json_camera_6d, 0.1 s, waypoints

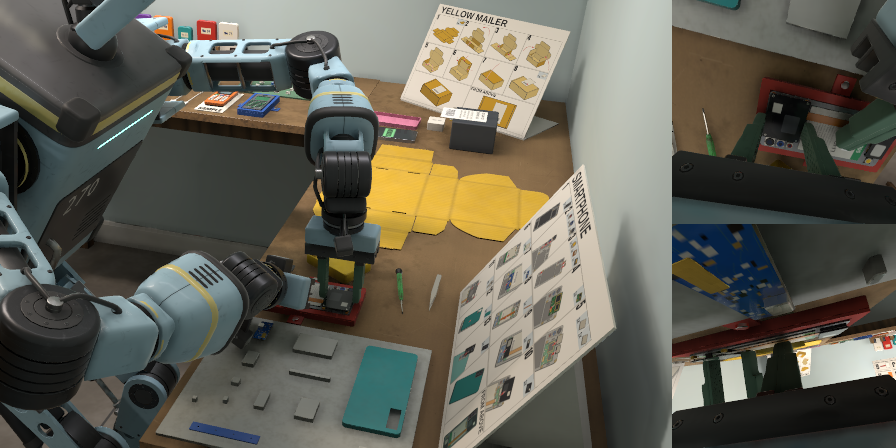R -66 102 1159, 29 9 95, -93 -19 30, 0. L 7 110 1152, -4 89 46, -97 -14 19, 44. Base. Camera 676, 4 -88 -48
{"right": {"position": [-0.066, 0.102, 1.159], "rotation": [-0.213, 0.977, -0.030, -0.935, -0.194, 0.298], "gripper": 0.000}, "left": {"position": [0.007, 0.110, 1.152], "rotation": [-0.236, 0.443, -0.865, -0.971, -0.143, 0.192], "gripper": 0.044}, "base": [0.000, 0.000, 0.000]}

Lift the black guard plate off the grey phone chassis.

{"right": {"position": [-0.069, 0.115, 1.165], "rotation": [-0.226, 0.972, -0.068, -0.938, -0.198, 0.286], "gripper": 0.000}, "left": {"position": [0.007, 0.103, 1.148], "rotation": [-0.230, 0.444, -0.866, -0.972, -0.148, 0.182], "gripper": 0.034}, "base": [0.000, 0.000, 0.000]}
